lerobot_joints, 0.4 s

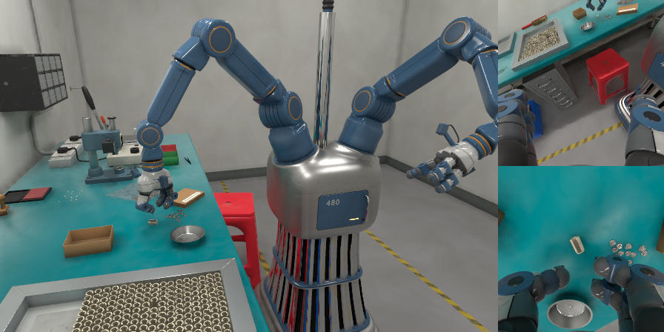R joints 50 25 -29 107 14 31 143, 151 -596 62, 0 0 -100, -67 75 0, 23, tips 0 -24 107, 15 22 109, -15 22 109. L joints 7 39 4 100 39 61 -53, 463 40 201, -15 -83 -54, -92 32 -23, 115, tips 0 72 116, 15 -71 117, -15 -71 117. Torso joints 119. Camera 1087 -560 486, -92 24 -32, 25 97 -1
{"right_j1.pos": 49.9, "right_j2.pos": 25.3, "right_j3.pos": -29.4, "right_j4.pos": 107.1, "right_j5.pos": 13.5, "right_j6.pos": 31.5, "right_j7.pos": 143.0, "right_grip.pos": 20, "right_thumb_x.pos": 0.0, "right_thumb_y.pos": -23.8, "right_thumb_z.pos": 107.3, "right_index_x.pos": 15.3, "right_index_y.pos": 22.2, "right_index_z.pos": 109.1, "right_middle_x.pos": -15.3, "right_middle_y.pos": 22.2, "right_middle_z.pos": 109.1, "left_j1.pos": 7.4, "left_j2.pos": 39.0, "left_j3.pos": 3.9, "left_j4.pos": 99.6, "left_j5.pos": 38.5, "left_j6.pos": 61.4, "left_j7.pos": -53.4, "left_grip.pos": 100, "left_thumb_x.pos": 0.0, "left_thumb_y.pos": 72.0, "left_thumb_z.pos": 115.6, "left_index_x.pos": 15.2, "left_index_y.pos": -70.7, "left_index_z.pos": 117.3, "left_middle_x.pos": -15.2, "left_middle_y.pos": -70.7, "left_middle_z.pos": 117.3, "t1.pos": 119.2}

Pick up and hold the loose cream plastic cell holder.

{"right_j1.pos": 51.4, "right_j2.pos": 27.4, "right_j3.pos": -28.2, "right_j4.pos": 106.6, "right_j5.pos": 15.0, "right_j6.pos": 30.0, "right_j7.pos": 141.6, "right_grip.pos": 20, "right_thumb_x.pos": 0.0, "right_thumb_y.pos": -24.3, "right_thumb_z.pos": 107.5, "right_index_x.pos": 15.3, "right_index_y.pos": 22.1, "right_index_z.pos": 109.2, "right_middle_x.pos": -15.3, "right_middle_y.pos": 22.1, "right_middle_z.pos": 109.2, "left_j1.pos": 7.4, "left_j2.pos": 39.0, "left_j3.pos": 3.9, "left_j4.pos": 99.7, "left_j5.pos": 38.5, "left_j6.pos": 61.4, "left_j7.pos": -53.5, "left_grip.pos": 100, "left_thumb_x.pos": 0.0, "left_thumb_y.pos": 72.0, "left_thumb_z.pos": 115.6, "left_index_x.pos": 15.2, "left_index_y.pos": -70.7, "left_index_z.pos": 117.3, "left_middle_x.pos": -15.2, "left_middle_y.pos": -70.7, "left_middle_z.pos": 117.3, "t1.pos": 119.2}
